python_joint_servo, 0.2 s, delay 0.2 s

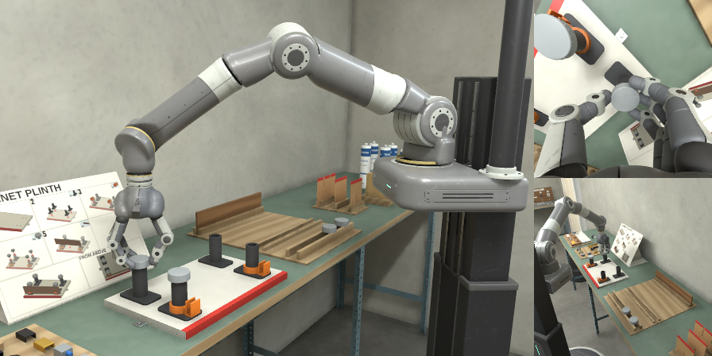R joints -18 61 -22 70 8 62 -28, 747 68 112, 2 0 -100, 100 6 2, 43, tips 0 -30 175, 30 18 175, 0 36 178, -30 21 176. Torso joints 917. Base. Camera 512 1192 535, -6 -98 -20, -100 5 1
arm.servo_j([-0.318, 1.064, -0.387, 1.215, 0.138, 1.074, -0.492])
arm.gripper.move(0.043)
arm.move_thumb(0.000, -0.030, 0.175)
arm.move_index(0.030, 0.018, 0.175)
arm.move_middle(0.000, 0.036, 0.178)
arm.move_ring(-0.030, 0.021, 0.176)
torso.move(0.917)
base.move(0.000, 0.000, 0.000)

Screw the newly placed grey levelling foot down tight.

arm.servo_j([-0.440, 1.136, -0.620, 1.187, 0.338, 1.169, 0.277])
arm.gripper.move(0.027)
arm.move_thumb(0.000, -0.014, 0.170)
arm.move_index(0.030, 0.019, 0.176)
arm.move_middle(0.000, 0.016, 0.174)
arm.move_ring(-0.030, 0.020, 0.176)
